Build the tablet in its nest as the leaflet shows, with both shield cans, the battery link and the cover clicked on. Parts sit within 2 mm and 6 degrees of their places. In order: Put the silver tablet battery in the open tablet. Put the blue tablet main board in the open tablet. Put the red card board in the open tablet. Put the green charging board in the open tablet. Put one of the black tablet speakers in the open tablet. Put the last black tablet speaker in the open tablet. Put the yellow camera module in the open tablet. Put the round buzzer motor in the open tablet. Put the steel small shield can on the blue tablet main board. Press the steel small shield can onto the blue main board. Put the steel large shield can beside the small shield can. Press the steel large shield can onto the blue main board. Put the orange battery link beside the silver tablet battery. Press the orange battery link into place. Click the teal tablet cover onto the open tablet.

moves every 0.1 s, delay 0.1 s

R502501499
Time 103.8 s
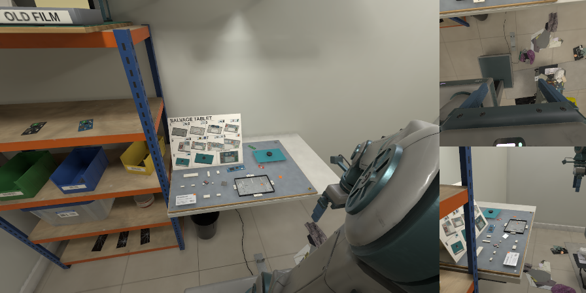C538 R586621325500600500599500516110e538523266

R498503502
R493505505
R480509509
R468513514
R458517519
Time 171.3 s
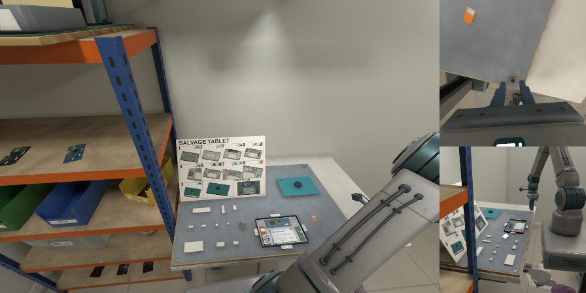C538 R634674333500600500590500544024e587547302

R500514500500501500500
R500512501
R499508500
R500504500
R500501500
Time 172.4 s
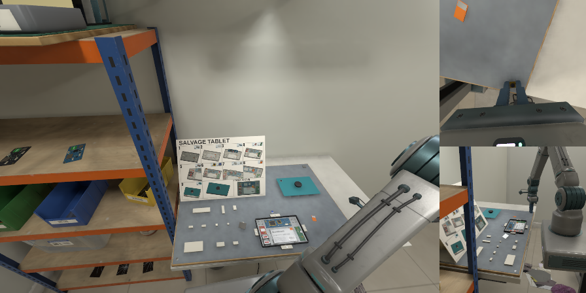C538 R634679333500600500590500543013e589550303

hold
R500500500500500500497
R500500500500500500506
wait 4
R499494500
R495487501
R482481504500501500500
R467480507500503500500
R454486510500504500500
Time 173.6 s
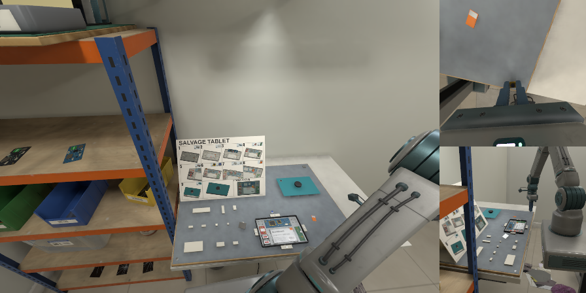C538 R627673334500600500591499541013e582545302

R448492511500505501500
R446498512500506501500
R445499512500506501500
R444500511500507500500
R445500511500507500500
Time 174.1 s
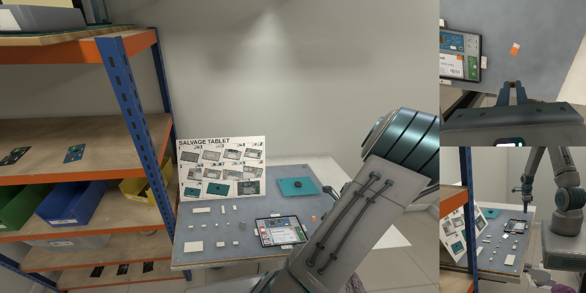C538 R598671340500600500595500530013e567538306

R445500512500507500500
R445500512500507501500
R444500512500508501500
R445500512500508501500
R445500512500507500500
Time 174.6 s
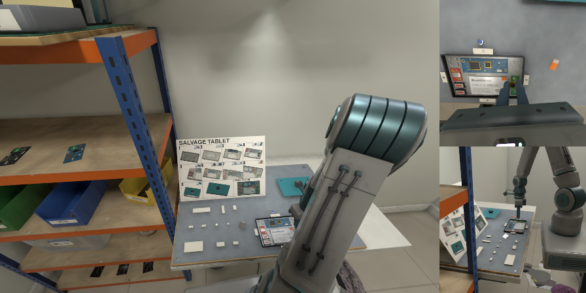C538 R573671345500600500598500519013e552534310

R445500512500506500500
R446501511500505501500
R450503510500505501500
R458506509500504501500
R467508507500503500500
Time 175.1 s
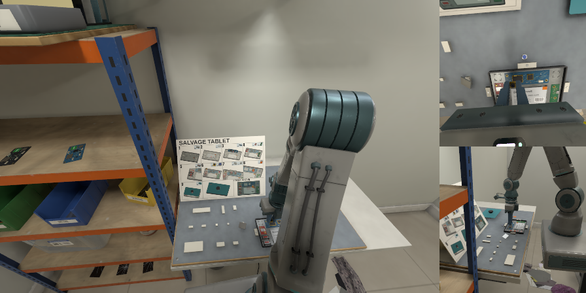C538 R548672350500600500600500510013e538533314

R480509505
R490508502
R497506501
hold
hold
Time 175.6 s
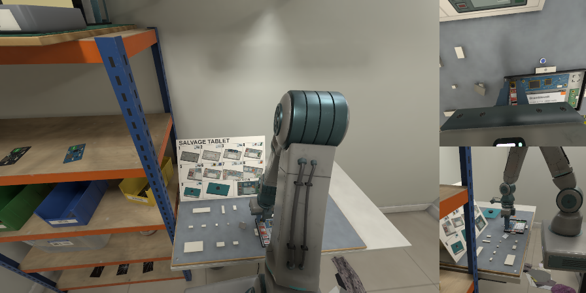C538 R542675351500600500600500508013e536535318

R500499500
hold
hold
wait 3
R501503499
R501505498500499500500
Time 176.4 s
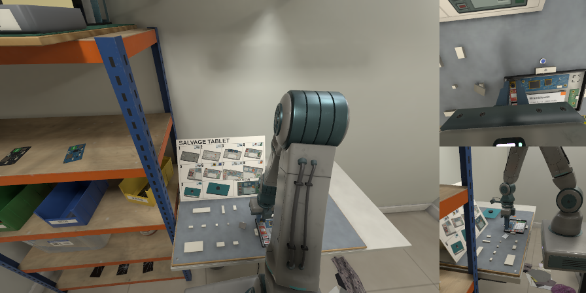C538 R542675351500600500600500508013e536535318

R501506497
R500505497500499500500
R500505498
R500504500
hold
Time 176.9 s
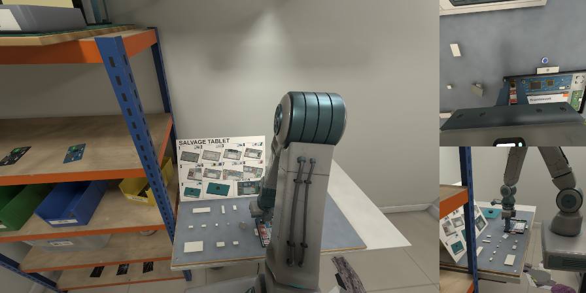C538 R542678350500600500600500510013e536537320

hold
hold
R501500500500499500510
R501500500500499500504
hold
hold
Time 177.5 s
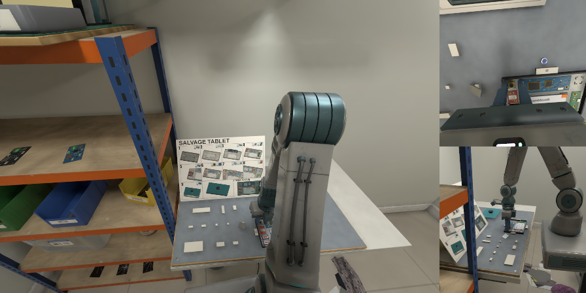C538 R542678350500600500599500510017e537537320

hold
hold
R500497500
R500490500
R500488500
R500492500
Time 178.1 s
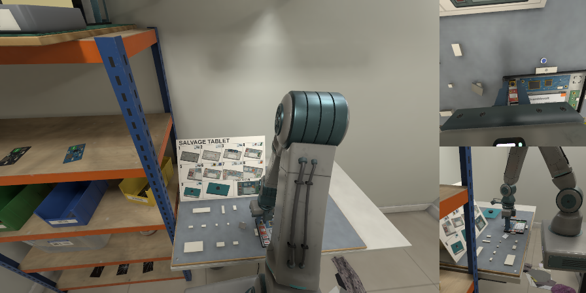C538 R542675350500600500599500511017e536535317

R501498500
hold
hold
R501495501
R503490503501499500507
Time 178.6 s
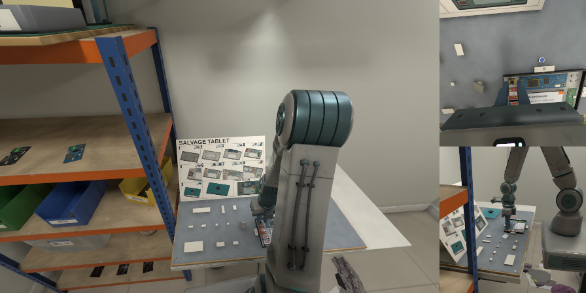C538 R543674350500600500599500511017e536534316

R513489511504491501500
R522493520507482502500
R527497525510476503500
R525500523510474503500
R522501519510477503500
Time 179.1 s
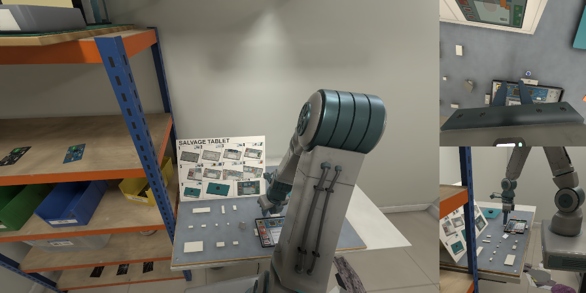C538 R552671359495599511592500539024e549534312

R518503516507481503500
R513505512505487503500
R507506507503492502500
R503504503
hold
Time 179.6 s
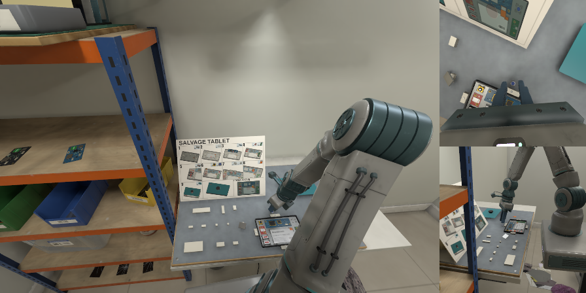C538 R558673364488598517582500558024e562538312

hold
hold
hold
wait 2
R499505501500500500494
R498510502
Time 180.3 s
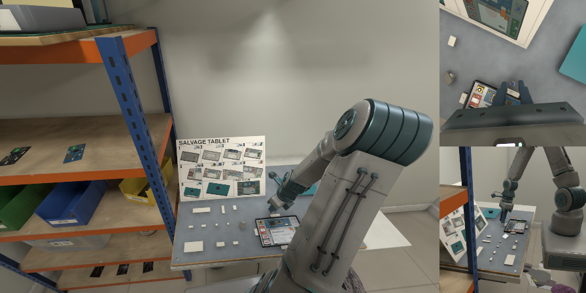C538 R558674365488598517582500557018e562539313

R497513502
R498511502
R499507501
hold
R500501500
